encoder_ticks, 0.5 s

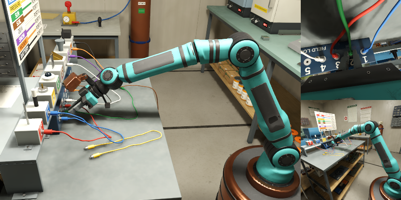R joints 7 26 85 45 23 -55, 1064 -54 863, 79 18 -59, -22 97 0, 13. Base. Camera 842 980 1521, -10 -86 -51, -99 9 4
2123,2344,3016,2565,2304,1425,13,0,0,2048

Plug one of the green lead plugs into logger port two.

2121,2363,2988,2550,2309,1443,0,0,0,2048
